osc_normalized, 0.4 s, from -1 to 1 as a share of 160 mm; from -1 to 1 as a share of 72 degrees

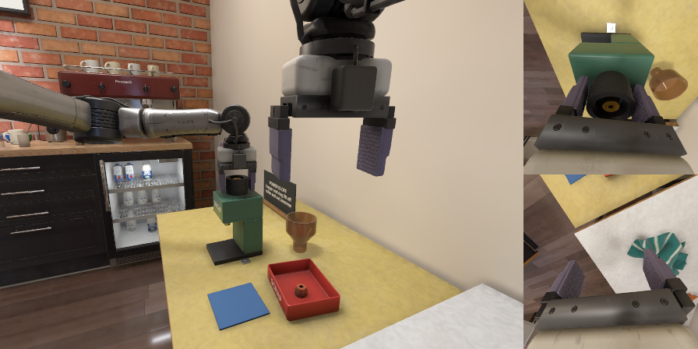R 500 64 324, 2 3 -100, 98 -19 1, 94. L 521 468 191, 0 1 -100, 99 -13 0, 66. Camera 330 -160 375, 37 90 -23, 92 -38 1

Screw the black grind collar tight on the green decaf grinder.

[0.000, 0.000, 0.000, 0.000, 0.000, 0.000, -1.00, 0.000, 0.000, 0.000, 0.000, 0.000, 0.004, 0.46]
